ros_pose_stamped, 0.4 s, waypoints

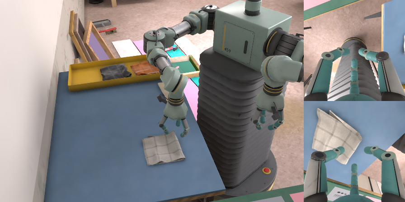R 520 61 81, 0 -1 -100, -90 45 0, 56, tips 0 -36 146, 31 18 146, -31 18 146. L 342 336 190, 0 0 -100, 97 -24 0, 27, tips 0 21 146, 18 -11 147, -19 -11 147. Base. Camera 1131 741 961, -46 -63 -62, -78 62 -5
right_pose: {position: {x: 0.5198, y: 0.0606, z: 0.0805}, orientation: {x: 0.527, y: -0.850, z: 0.005, w: 0.004}}
right_gripper: {position: 0.0560}
right_thumb: {thumb_x: 0.0000, thumb_y: -0.0362, thumb_z: 0.1465}
right_index: {index_x: 0.0311, index_y: 0.0182, index_z: 0.1463}
right_middle: {middle_x: -0.0309, middle_y: 0.0178, middle_z: 0.1461}
left_pose: {position: {x: 0.3419, y: 0.3360, z: 0.1903}, orientation: {x: -0.788, y: -0.616, z: 0.001, w: 0.001}}
left_gripper: {position: 0.0267}
left_thumb: {thumb_x: 0.0000, thumb_y: 0.0211, thumb_z: 0.1465}
left_index: {index_x: 0.0185, index_y: -0.0109, index_z: 0.1465}
left_middle: {middle_x: -0.0186, middle_y: -0.0107, middle_z: 0.1468}
base: {forward: 0.0000, left: 0.0000, turn_left: 0.000}

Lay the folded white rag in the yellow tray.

right_pose: {position: {x: 0.5271, y: 0.0842, z: 0.0597}, orientation: {x: 0.527, y: -0.850, z: 0.002, w: 0.002}}
right_gripper: {position: 0.0561}
right_thumb: {thumb_x: 0.0000, thumb_y: -0.0363, thumb_z: 0.1464}
right_index: {index_x: 0.0312, index_y: 0.0183, index_z: 0.1462}
right_middle: {middle_x: -0.0310, middle_y: 0.0179, middle_z: 0.1460}
left_pose: {position: {x: 0.3419, y: 0.3355, z: 0.1904}, orientation: {x: -0.788, y: -0.616, z: 0.001, w: 0.001}}
left_gripper: {position: 0.0269}
left_thumb: {thumb_x: 0.0000, thumb_y: 0.0214, thumb_z: 0.1461}
left_index: {index_x: 0.0187, index_y: -0.0110, index_z: 0.1463}
left_middle: {middle_x: -0.0183, middle_y: -0.0110, middle_z: 0.1465}
base: {forward: 0.0000, left: -0.0001, turn_left: 0.000}
